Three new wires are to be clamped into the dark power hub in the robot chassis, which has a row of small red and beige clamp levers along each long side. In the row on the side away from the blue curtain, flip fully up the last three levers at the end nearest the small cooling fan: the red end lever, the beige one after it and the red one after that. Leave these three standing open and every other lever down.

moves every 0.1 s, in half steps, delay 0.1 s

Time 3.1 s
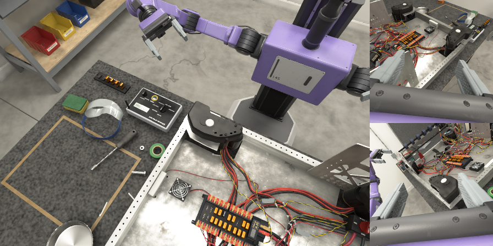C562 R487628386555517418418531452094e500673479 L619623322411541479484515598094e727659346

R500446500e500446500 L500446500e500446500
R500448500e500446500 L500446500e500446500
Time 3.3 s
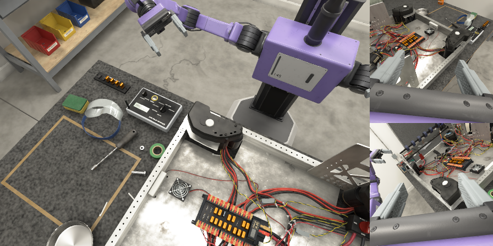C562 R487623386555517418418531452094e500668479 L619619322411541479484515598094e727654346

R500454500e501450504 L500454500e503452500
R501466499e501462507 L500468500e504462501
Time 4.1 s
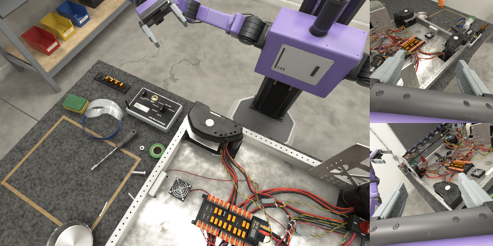C562 R487615386555517418418531452094e500659480 L618611322411541479484515598094e727645346

R503504489506504497500
R509512475510508493500
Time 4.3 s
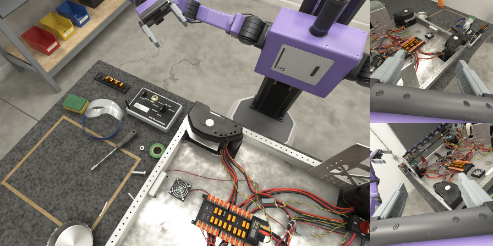C562 R487615386555517418418531452094e500659480 L619611322411541479484515598094e727645346

R514522452520514489500
R520530435524518484500
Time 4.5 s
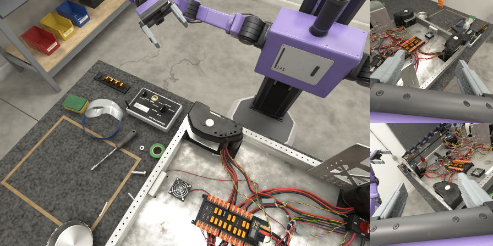C562 R488615385554518418418533454094e500659479 L619611322411541479484515598094e727645346

R524536422531522480500
R526540415531526477500
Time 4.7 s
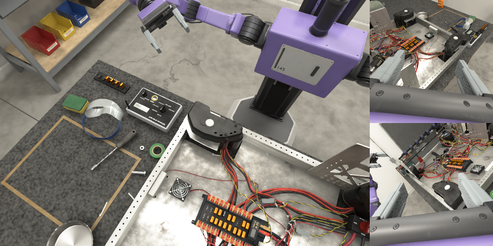C562 R489618379550522416417540461094e500658478 L619611322411541479484515598094e727645346

R527542411533528476500
R526542410533530476500
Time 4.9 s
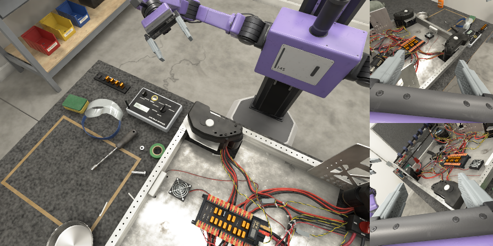C562 R491621374547526415417547468094e500657478 L619611322411541479484515598094e727645346

R526542410533532476500
R526544410530532476500
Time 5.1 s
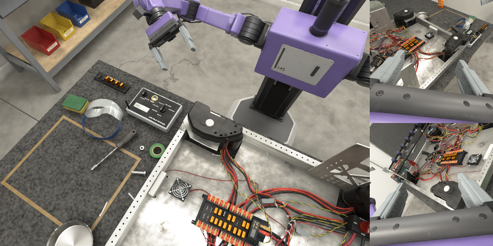C562 R493624367542530414419554479094e499656476 L619611322411541479484515598094e727645346

R526544410530534476500
R527544411527534476500
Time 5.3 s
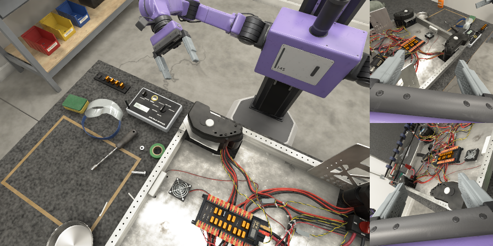C562 R496628358535537414422562494094e499652472 L619611322411541479484515598094e727645346

R527546411527536476500
R527546411525538475500
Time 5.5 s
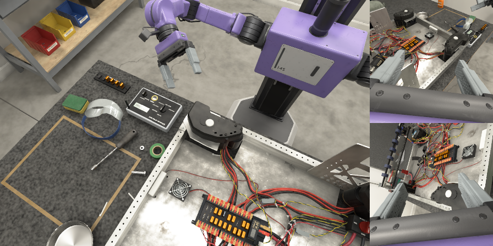C562 R497631352531540414425566504094e499650470 L619611322411541479484515597094e727645346

R526546412524538476500
R526546412523538475500
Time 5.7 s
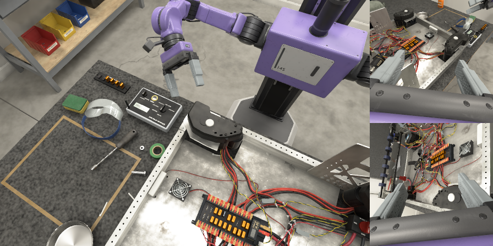C562 R500636344524546414432571519094e499646464 L619611322411541479483515597094e727645346

R524546414521540476500
R524548414521540476500e509458429
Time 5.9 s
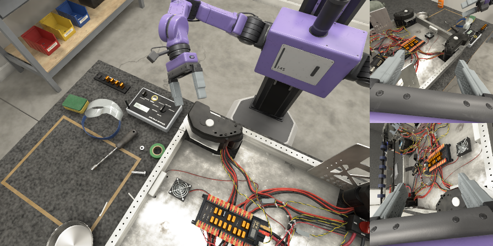C562 R502639337519550415440574530094e499642460 L619611322411541479483515597094e727645346

R524548414520542477500
R524550414517542477500
